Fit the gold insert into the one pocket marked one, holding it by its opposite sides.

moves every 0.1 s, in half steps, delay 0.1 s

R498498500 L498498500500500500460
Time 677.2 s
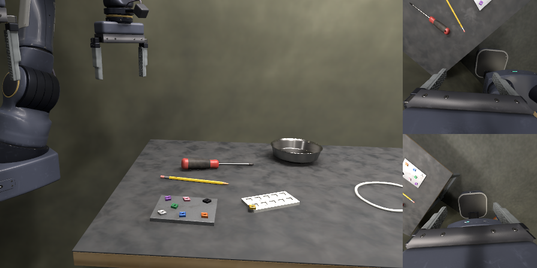C516 R417512371500600500426500433110e339455377 L450520463500600500426500432110e386452506

L509502493500496500460
L528508478500490500460
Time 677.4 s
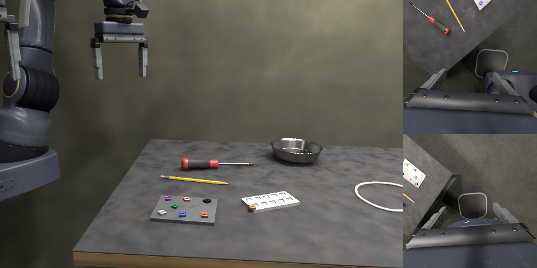C516 R417512371500600500426500433110e339455377 L451520463500600500426500432110e386452506

R496500502 L549514464500486500500
L564520454500486500500
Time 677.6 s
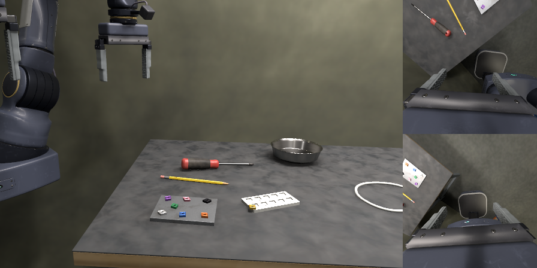C516 R417512371500600500426500433110e339455377 L455521460499600500429500429108e390451504

L575526445500484498460
R498498500 L582528441500482498460
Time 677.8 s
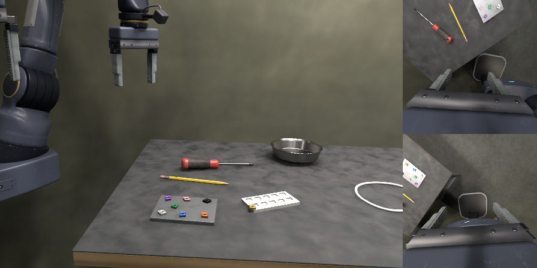C516 R417513371500600500426500433110e339455377 L462524454499600500433500425079e398450500

L584530441498480498460
L584534441498480498467
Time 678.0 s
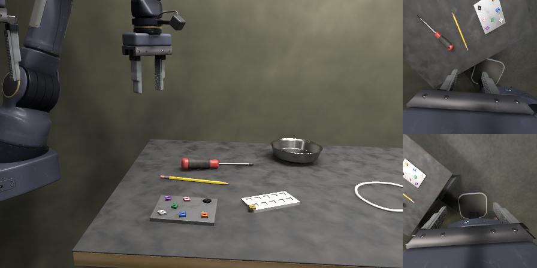C516 R417512371500600500426500433110e339455377 L472527448499600501439500421050e407451494

L584534441500480498500
L584536439500478498500
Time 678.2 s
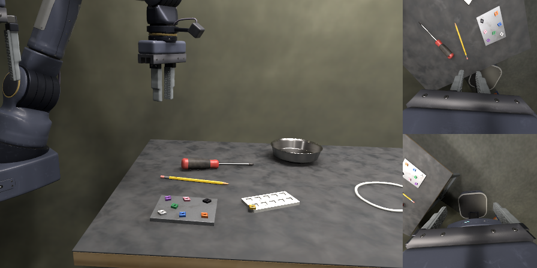C516 R417512371500600500426500433110e339455377 L483532440499600501446500416024e422454484

L584538439498478498500
L584542441498478498500
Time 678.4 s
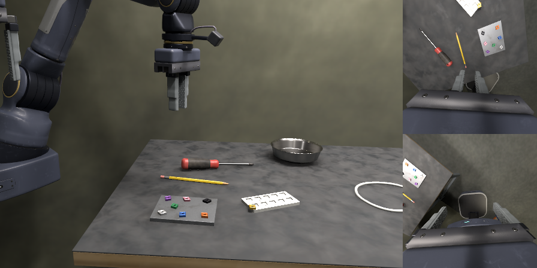C516 R417512371500600500426500433110e339455377 L492536434499600500454500411024e430458478

L581544443500478498500
L577546443500480498500
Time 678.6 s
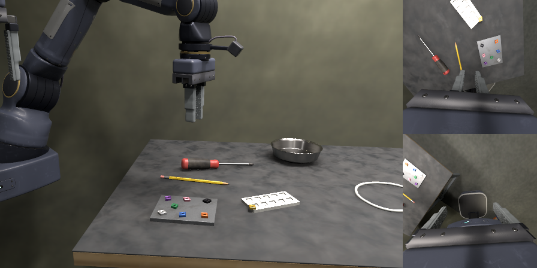C516 R417512371500600500426500433110e339455377 L501541428499600501461500408024e438463470

L577548443498480498500
L577554445498480498500
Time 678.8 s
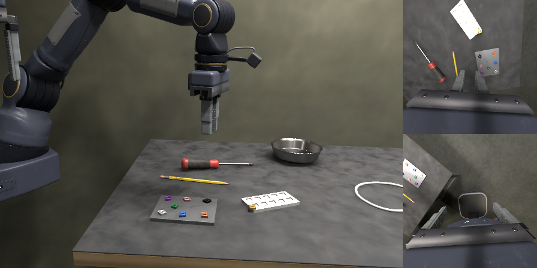C516 R417512371500600500426500433110e339455377 L508545423500600500466500406024e442467467

L573560450500480498500
L571566450500480498500
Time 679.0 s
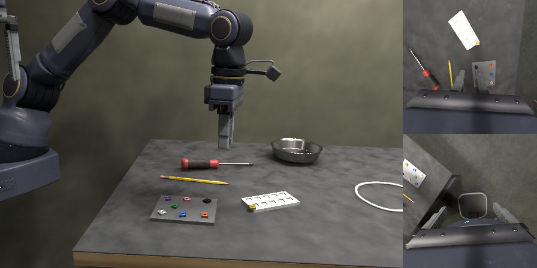C516 R417512371500600500426500433110e339455377 L518553416500600500475500403024e452480456

L558568459500482498500
L543566470498484498500
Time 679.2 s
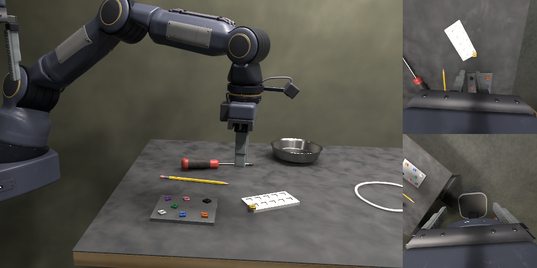C516 R417512371500600500426500433110e339455377 L523559412499600500480500402024e455485453

L526558480498488498500
L513546491500492498500
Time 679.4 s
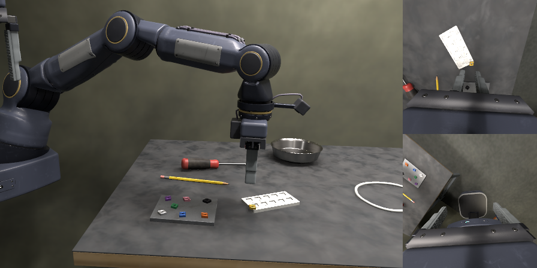C516 R417512371500600500426500433110e339455377 L528566409500600500485500401024e459495448

L504528496500494498500
hold
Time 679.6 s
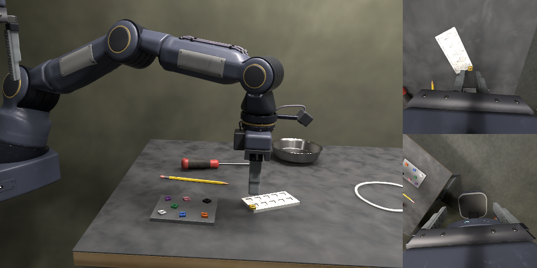C516 R417512371500600500426500433110e339455377 L529571409500600500488500401024e460499446

hold
hold
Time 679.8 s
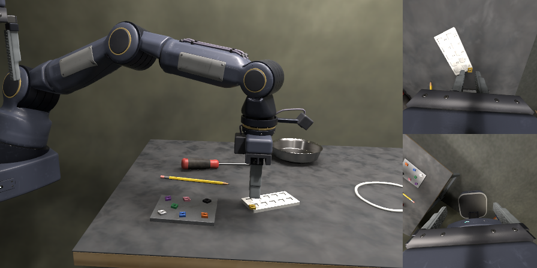C516 R417512371500600500426500433110e339455377 L529571408500600500489500401024e461500446

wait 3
L496496502
L494496501
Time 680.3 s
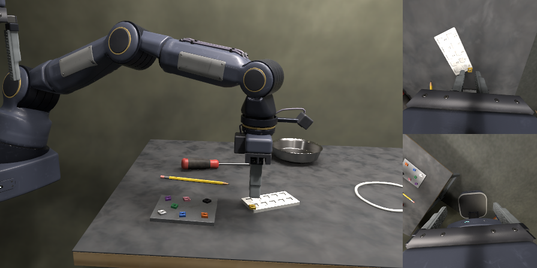C516 R417512371500600500426500433110e339455377 L529571408500600500489500401024e461500446

hold
hold
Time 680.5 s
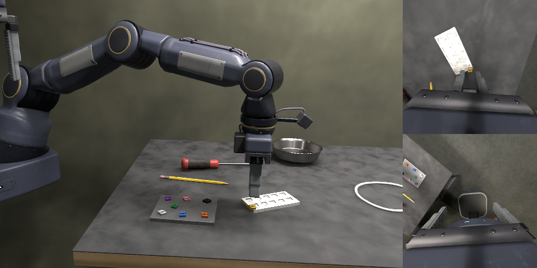C516 R417512371500600500426500433110e339455377 L529571409500600500489500401024e460499446

hold
L496510500500502500500
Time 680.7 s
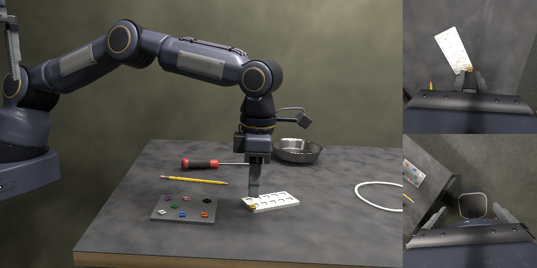C516 R417512371500600500426500433110e339455377 L529571408500600500489500401024e460499446

L494522499500506500500
L494528499500506500500
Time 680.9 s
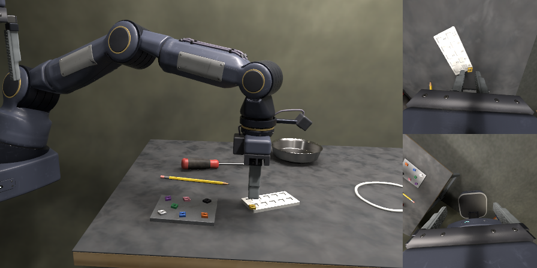C516 R417512371500600500426500433110e339455377 L528573408500600500488500401024e461500446

L496526500500504500500
L498520500
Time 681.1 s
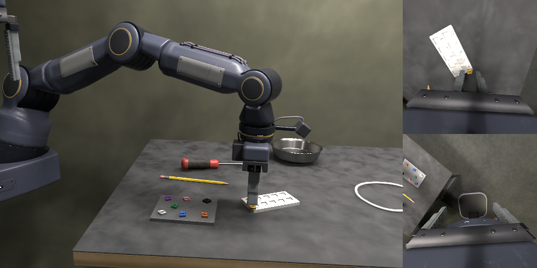C516 R417512371500600500426500433110e339455377 L528577408500600500485500401024e461501446

L498512500
hold
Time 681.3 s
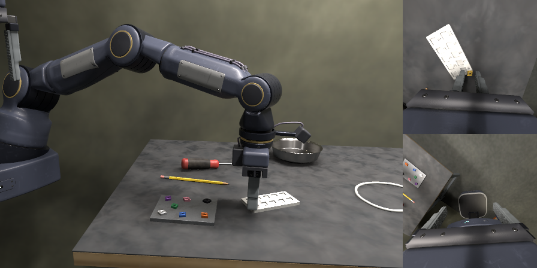C516 R417512371500600500426500433110e339455377 L528578408500600500485500401024e461502446

L496500502
hold
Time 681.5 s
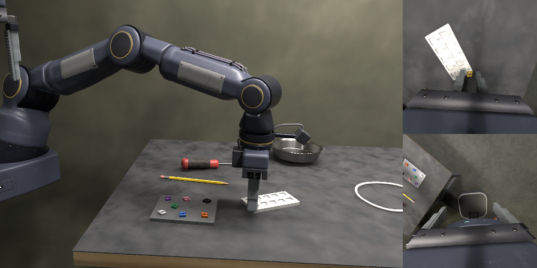C516 R417512371500600500426500433110e339455377 L528579408500600500485500401024e461502446

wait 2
L498498500500502500476
hold
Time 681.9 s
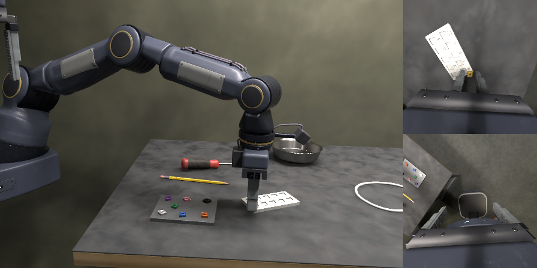C516 R417512371500600500426500433110e339455377 L528579408500600500485500401024e461502446

hold
hold
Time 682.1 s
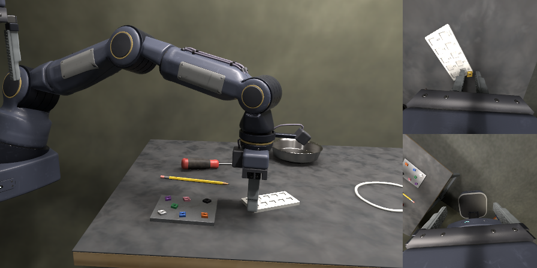C516 R417512371500600500426500433110e339455377 L528579408500600500484500401024e461502446

hold
hold
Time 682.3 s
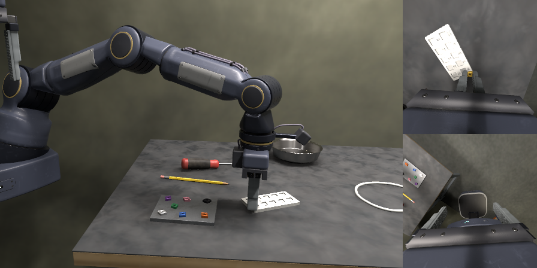C516 R417512371500600500426500433110e339455377 L528579408500600500484500401012e461502446

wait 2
L496490500
L496482502500502500500
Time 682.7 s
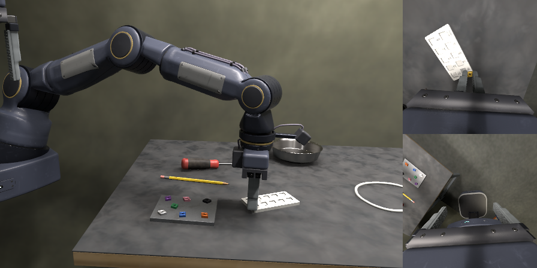C516 R417512371500600500426500433110e339455377 L528579408500600500484500401012e461502446

L496480504500514500500
L497482508500530500500
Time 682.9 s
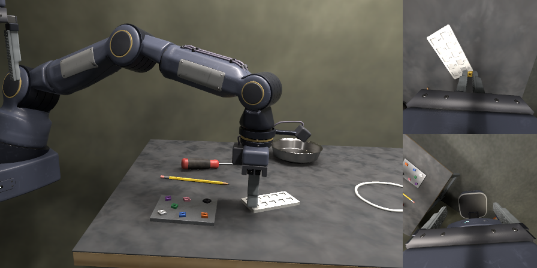C516 R417512371500600500426500433110e339455377 L528577408500600500483500402012e461502446

L497486516500542500500
L496488520500546500500
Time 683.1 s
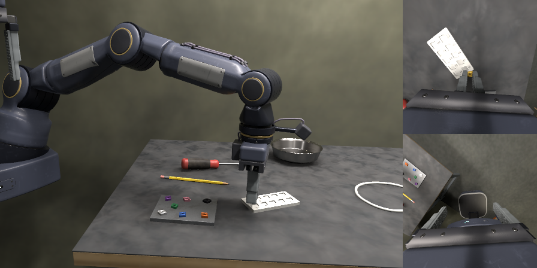C516 R417512371500600500426500433110e339455377 L528575409500600500470500405012e461501447

L498492522500550498500
L498496524500552500500
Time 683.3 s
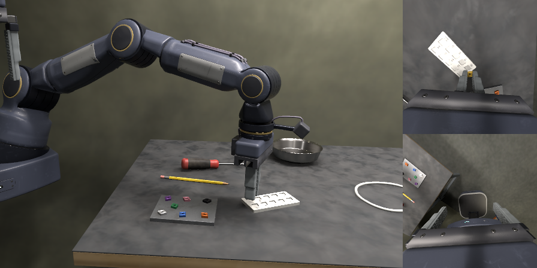C516 R417512371500600500426500433110e339455377 L528574412500600500454500411012e461499449

L496498524500556500500
L496502520500556500500
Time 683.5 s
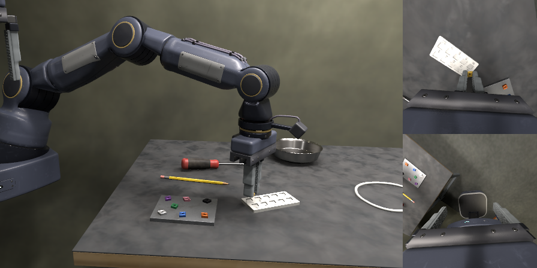C516 R417512371500600500426500433110e339455377 L528574414500600500437500423012e461498451

L497504516500554500500
L497506512500552500500
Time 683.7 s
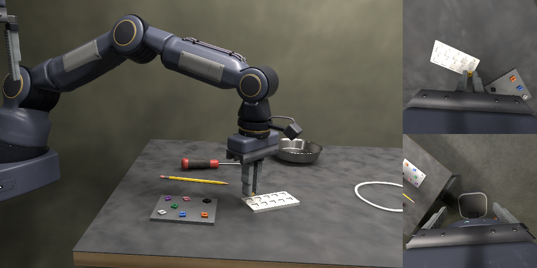C516 R417512371500600500426500433110e339455377 L528575416500600500422500438012e461497453

L497508510500550500500
L497506506500546500500
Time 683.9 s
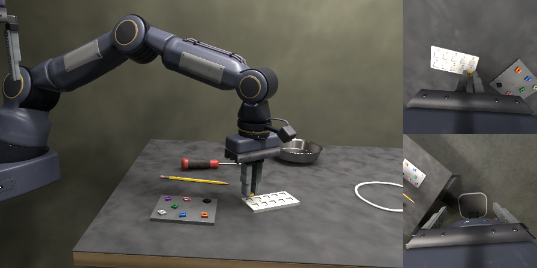C516 R417512371500600500426500433110e339455377 L528576417500600500411500454012e462497454

L496506504500540498500
L496504502500530498500
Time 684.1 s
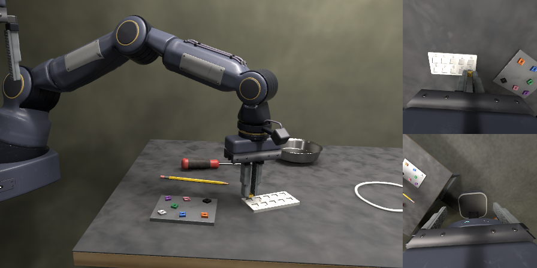C516 R417512371500600500426500433110e339455377 L528577418500600500405500469012e462497455

L498500500500516500500
L498498500500506500500
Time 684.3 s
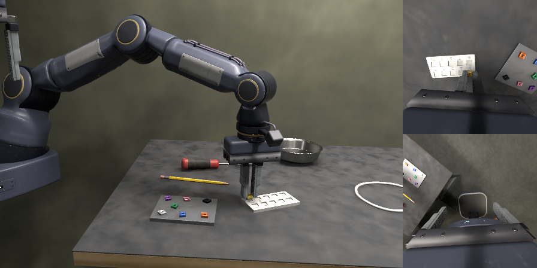C516 R417512371500600500426500433110e339455377 L528577418500600500402500478012e462497456

hold
hold
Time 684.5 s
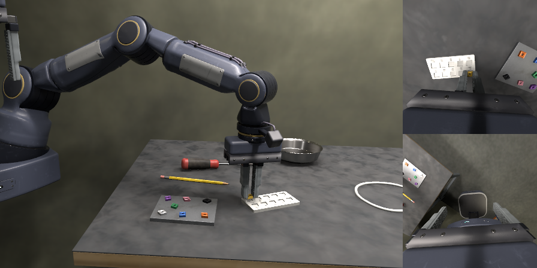C516 R417512371500600500426500433110e339455377 L528577418500600500402500480012e462497456

hold
L498502502
L496504502
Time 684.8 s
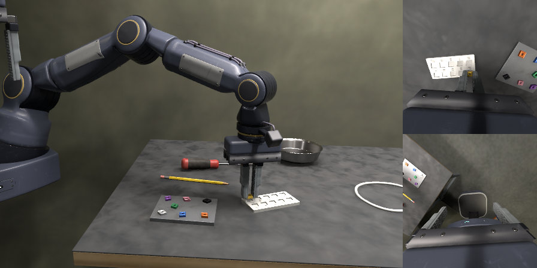C516 R417512371500600500426500433110e339455377 L528577418500600500402500480012e462497456

L496504500
hold
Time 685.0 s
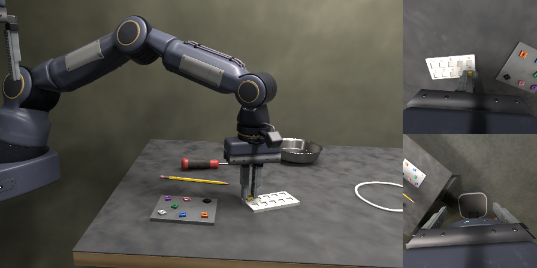C516 R417512371500600500426500433110e339455377 L528578418500600500402500480012e463497456

hold
hold
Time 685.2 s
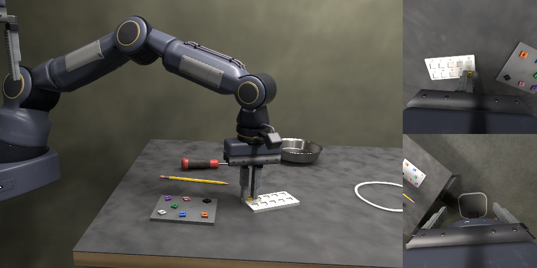C516 R417512371500600500426500433110e339455377 L528578418500600500402500480012e463497456

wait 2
L498498502
L498500502
L498502500
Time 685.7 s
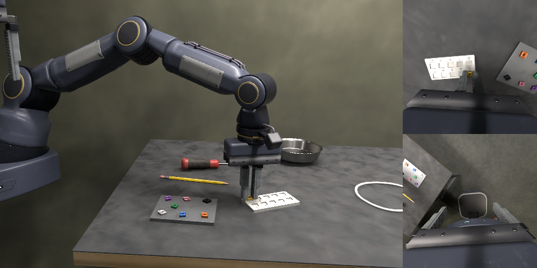C516 R417512371500600500426500433110e339455377 L528579418500600500402500480012e463497456

hold
hold
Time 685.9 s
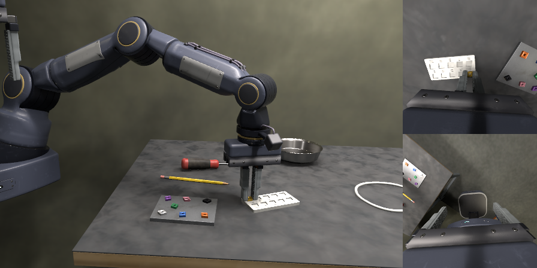C516 R417512371500600500426500433110e339455377 L528579418500600500402500480012e463498456

L496498502
hold
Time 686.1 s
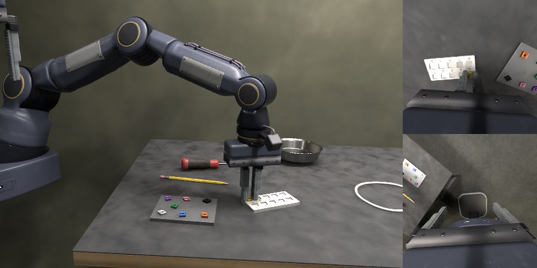C516 R417512371500600500426500433110e339455377 L528579418500600500402500480012e463498456

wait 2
L498498500500500500510
L498498500500500500507
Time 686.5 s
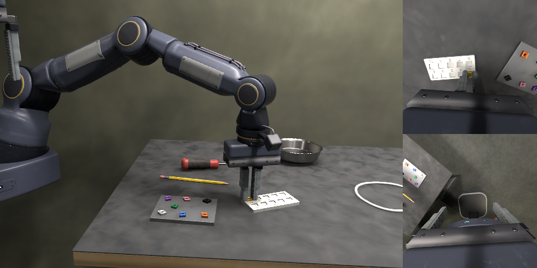C516 R417512371500600500426500433110e339455377 L528579418500600500402500480012e463498456

hold
hold
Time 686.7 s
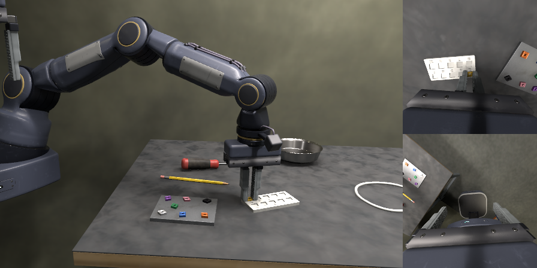C516 R417512371500600500426500433110e339455377 L528579418500600500402500479012e463498456

hold
hold
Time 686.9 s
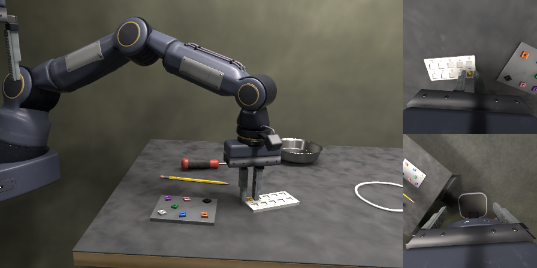C516 R417512371500600500426500433110e339455377 L528579418500600500402500480019e463498456

L498486500500500500503
L498468500
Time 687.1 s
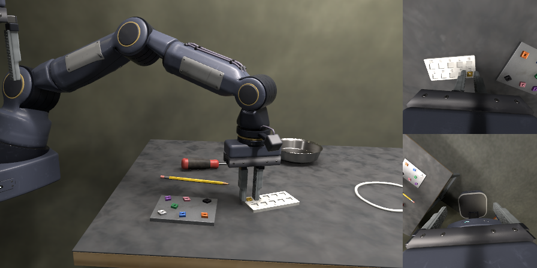C516 R417512371500600500426500433110e339455377 L528579418500600500402500479019e463498456

L496446500500500500532
L496428500
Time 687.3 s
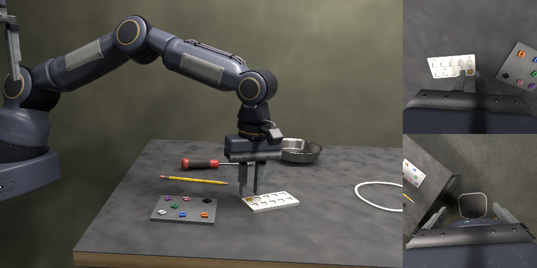C516 R417512371500600500426500433110e339455377 L528575418500600500402500479029e462497456

L496422500
L496430500
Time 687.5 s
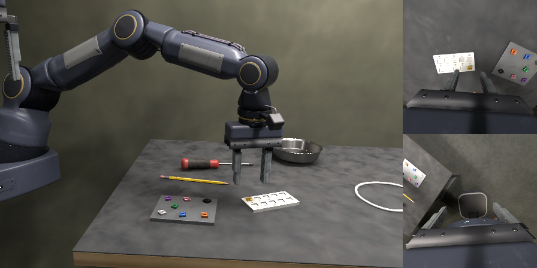C516 R417512371500600500426500433110e339455377 L528565418500600500402500479051e460493456

L496452500
L498478502
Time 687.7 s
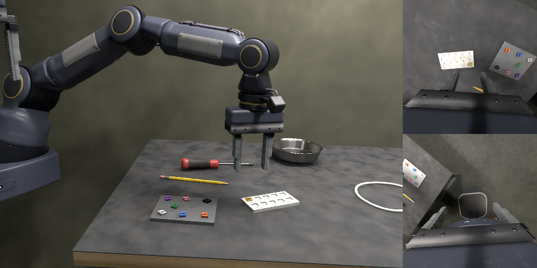C516 R417512371500600500426500433110e339455377 L528560418500600500402500479051e460492456

hold
hold
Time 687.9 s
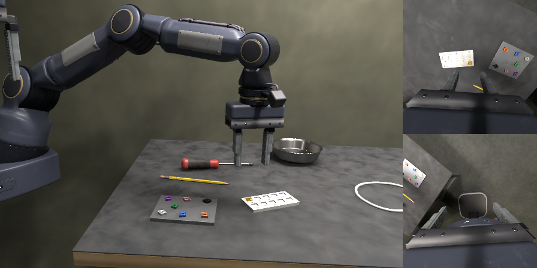C516 R417512371500600500426500433110e339455377 L528559418500600500402500479051e460491456

hold
hold
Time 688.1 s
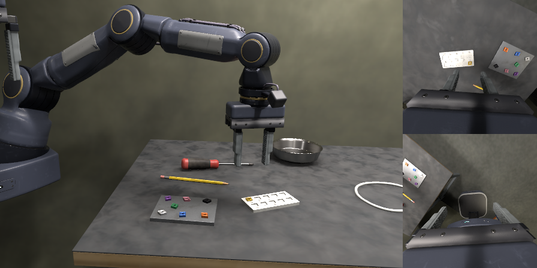C516 R417512371500600500426500433110e339455377 L528559418500600500402500479051e460491456

hold
hold
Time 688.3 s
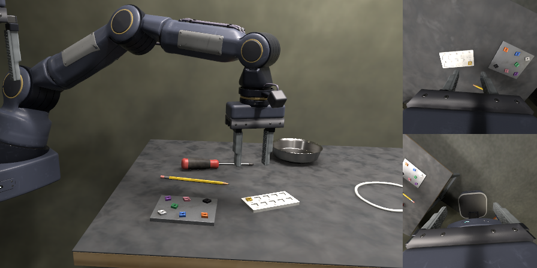C516 R417512371500600500426500433110e339455377 L528559418500600500402500479051e460491456

hold
hold
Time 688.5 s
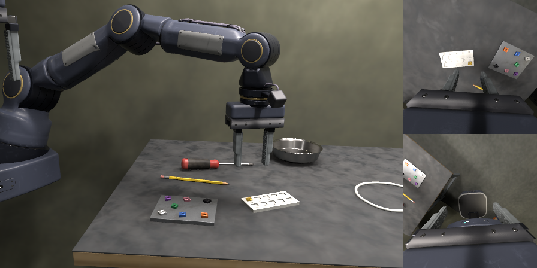C516 R417512371500600500426500433110e339455377 L528559418500600500402500479051e460491456

hold
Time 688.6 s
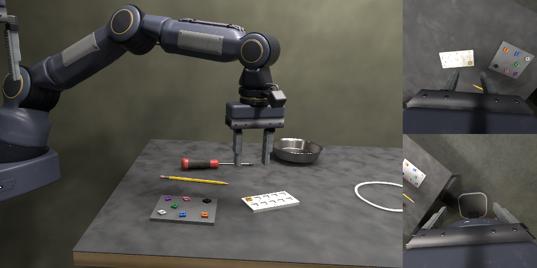C516 R417512371500600500426500433110e339455377 L528559418500600500402500479051e460491456

hold
hold
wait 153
done
